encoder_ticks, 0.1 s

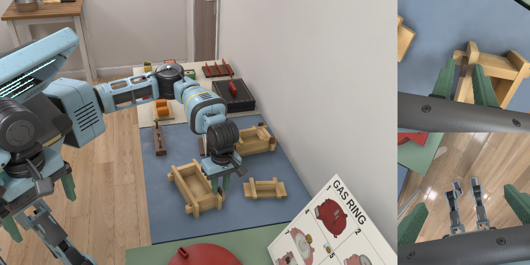R joints 144 19 -69 93 -65 115 -97, 426 -68 350, 0 0 -100, 0 -100 0, 110. L joints -48 116 75 94 95 -85 -1, 524 415 71, 0 -1 -100, -50 -86 1, 26. Torso joints 348. Base. Camera 930 -270 878, -46 65 -60, 82 58 0
3688,2267,1259,3104,1314,3359,949,110,1506,3363,2902,3120,3130,1085,2033,26,348,0,0,2048

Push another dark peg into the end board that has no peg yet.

3688,2267,1259,3105,1314,3359,949,110,1529,3356,2905,3128,3139,1063,2034,26,348,0,0,2048
